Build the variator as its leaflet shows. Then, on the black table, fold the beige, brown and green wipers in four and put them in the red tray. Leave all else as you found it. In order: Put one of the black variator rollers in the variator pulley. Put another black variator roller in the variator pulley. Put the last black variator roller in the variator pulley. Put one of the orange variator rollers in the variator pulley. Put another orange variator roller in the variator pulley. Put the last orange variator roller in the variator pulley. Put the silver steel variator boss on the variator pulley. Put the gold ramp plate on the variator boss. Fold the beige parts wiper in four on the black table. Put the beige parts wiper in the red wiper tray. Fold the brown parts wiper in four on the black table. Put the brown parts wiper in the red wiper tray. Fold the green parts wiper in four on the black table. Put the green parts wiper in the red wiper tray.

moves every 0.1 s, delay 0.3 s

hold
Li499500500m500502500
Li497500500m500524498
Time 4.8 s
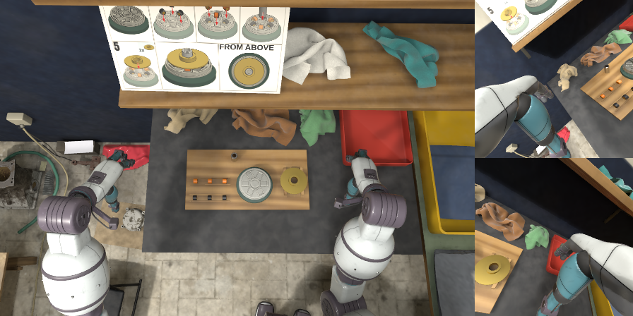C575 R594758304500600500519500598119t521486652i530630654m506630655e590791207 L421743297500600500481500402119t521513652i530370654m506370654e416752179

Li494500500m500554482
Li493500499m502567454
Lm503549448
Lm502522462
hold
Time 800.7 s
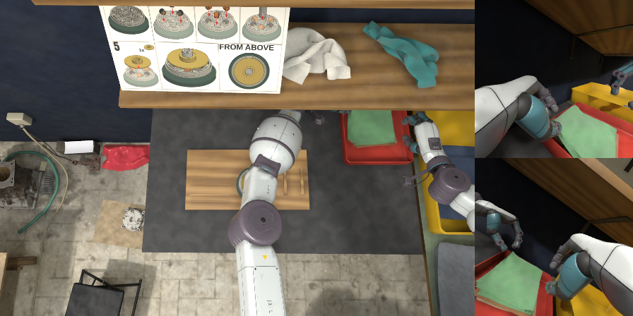C575 R647763346500586551500449586032t521532653i530584654m506584654e718696211 L605778377572568490455536419024t521464653i530419655m506420654e516716264

R499499500 L488484484506503499500
L490485485505503499500
L493488487503503499500
L497492492502502499500
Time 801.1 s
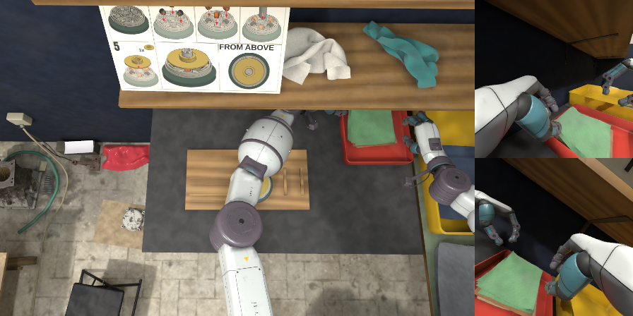C575 R648764346500586550500450586032t521532653i530584654m506584654e718696211 L601773373573569493452543424024t521464653i530419655m506420654e504713263

L498496496
hold
hold
hold
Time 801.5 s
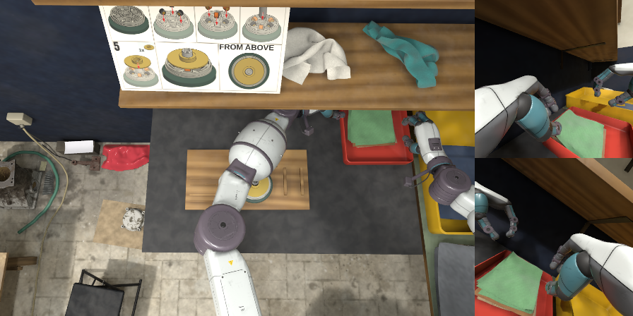C575 R647763346500586550500450586032t521532653i530584654m506584654e718696211 L598769368573568494450547427024t521464653i530419655m506420654e494711261

R500497495t500498500i500501500m500501500 L498497494502499500500t500503500i500498500m500498500
R500495490t500495500i500505500m500505500 L495494487503498501500t500506500i500495500m500494500
R499490484t500492500i500508500m500508500 L491490477505497501500t500509500i500492500m500491500
R498488479499500500500t500490500i500510500m500510500e510490490 L489486471507496501500t500511500i500490500m500489500
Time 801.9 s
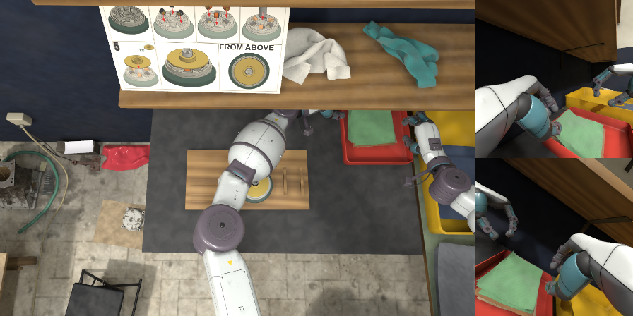C575 R647763346500586550500450586032t521532653i530584654m506584654e718696211 L598768368573568494450547427024t521464653i530419655m506419654e493711261

R499487477t500489500i500511500m500511500e511488488 L487486468508496501500t500511500i500489500m500489500
R498488477t500488500i500511500m500511500e511490488 L487486468507496501500t500511500i500489500m500489500
R499489477t501488500i500511500m500511500e511492487 L487487468507496501500t500512500i500489500m500489500
R499491477499500500500t501488500i500511500m500511500e511492487 L487490467507496501500t500512500i500489500m500489500
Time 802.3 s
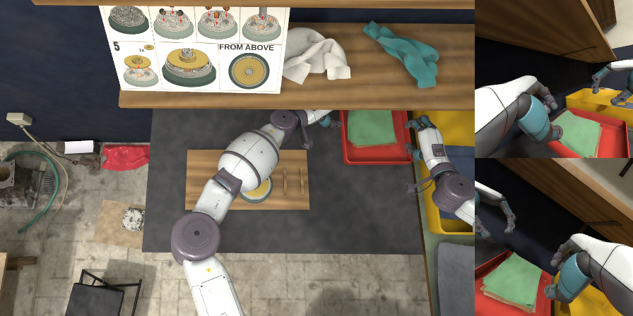C575 R647760339500587550500450587050t521523653i530593654m506593655e721694208 L594765359572570504453552429045t521475653i530410655m506409654e479709256

R499489477t500488500i500511500m500511500 L487486468507496501500t500512500i500488500m500489500
R498490476498500500500t500488500i500511500m500511500 L486488467506496501500t500511500i500488500m500489500
R499490475t500488500i500511500m500511500 L486488466505496503500t500511500i500489500m500489500
R499489476499499500500t500489500i500508501m500511500e510491486 L485488466504495504500t500512500i500489500m500489500
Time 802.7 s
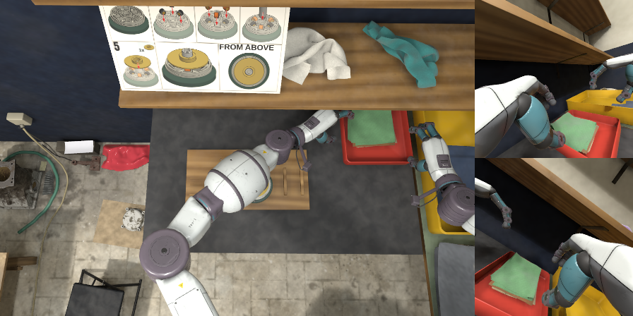C575 R647755330500587550500450587078t522509653i530607654m506607655e726691202 L589759346570570516457559432072t521489653i530396655m506395655e462711246

R499490475499499500500t500490500i500511500m500511500e510490486 L484486466504494505500t500511500m500489500
R499491475498499500500t500490499m500511500 L483489466504494505500t501510500i500491500m500489500
R499491474498499500500i500507499 L483489466504494505500t501509499m500490500
R499490474 L483489466503494505500i500495500
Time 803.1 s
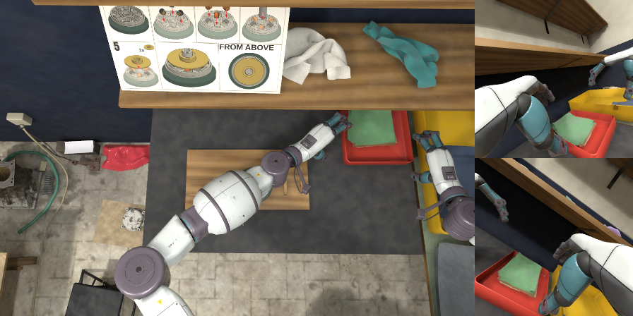C575 R646751320500587549499451587107t521494653i530621655m506621655e730688197 L583754333565572525459561433101t521503653i530381655m506381655e449712236

R499492474499499500500e509495484 L484489465503494505500t500503499i500497499
R499493474498499500500e509494484 L485490466503495505500
R499494475e509492485 L487491466503495506500
R499495475498499500500 L489493467503494506500
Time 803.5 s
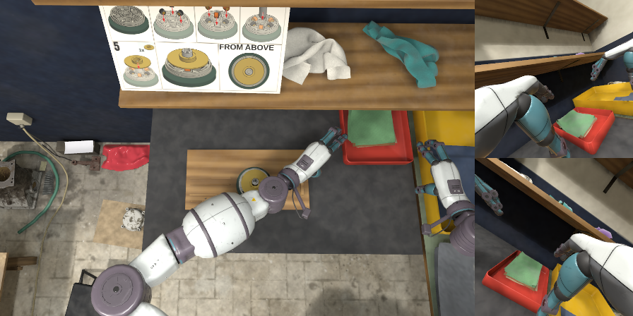C575 R646747308499588547498453588119t521486651i530628654m506630655e735686189 L574749318556575536461562432119t522513652i530373654m505370655e437708223

R499496476 L491494467502495506500
R499494476499499500500 L492493469501496505500
R498497475499498500500 L492494469501497506500e490488487
R499496476498498500500 L492495470500496506500e491487489
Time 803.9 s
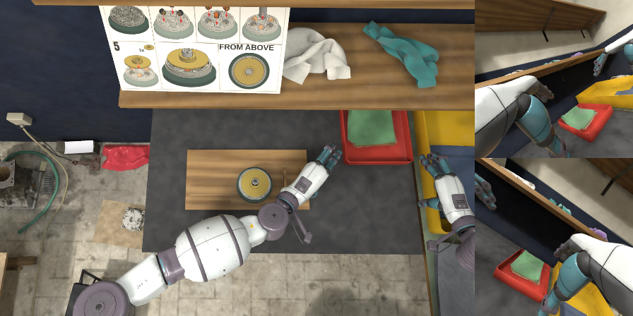C575 R645745299498589546497454589119t521486651i530628654m506630655e738684184 L570746306548577543462562432119t522514652i530373654m506370655e431706217

R499497476 L493495470500496506500
R499498476498499500500 L494496470500497506500
R498498476e507497485 L494497470500497506500
R499497478499499500500 L494496472500497506500
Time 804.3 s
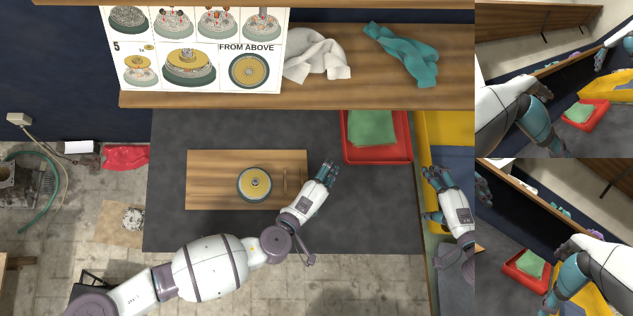C575 R645743288497590544495456589119t521486651i530628654m506630655e742683176 L566744293539580547461560430119t522514652i530373654m506370655e426701211

R499499481499499500500 L496498477500497505500
R499500486 L497498484500498504500
R500500492 L499500491
R500500496499500500500 L500500495499499501500
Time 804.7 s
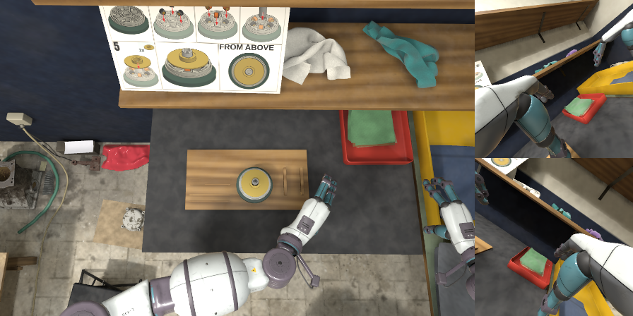C575 R644742280497590543494456590119t521486651i530628654m506630655e743683172 L563742282531582548459557429119t522514652i530373654m506370655e424700208

hold
hold
hold
hold
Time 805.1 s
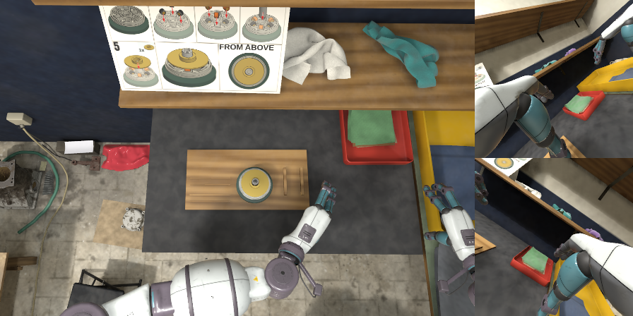C575 R644742276497590543494457590119t521486651i530628654m506630655e745683169 L563742278528583548459556428119t522514652i530373654m506370655e424700207

hold
hold
hold
hold
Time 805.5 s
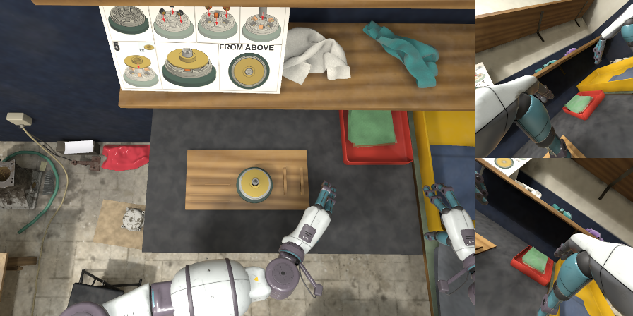C575 R644742276497591542494457590119t521486651i530628654m506630655e745683169 L563742278528583548459556428119t522514652i530373654m506370655e424700207

hold
hold
hold
hold
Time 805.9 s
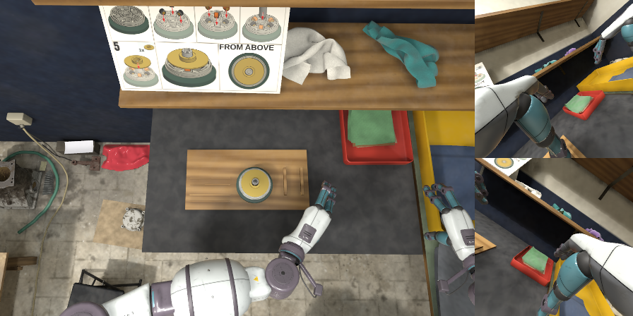C575 R644742276497591542494458590119t521486651i530628654m506630655e745683169 L563742279528583548459556428119t522514652i530373654m506370655e424700207

done
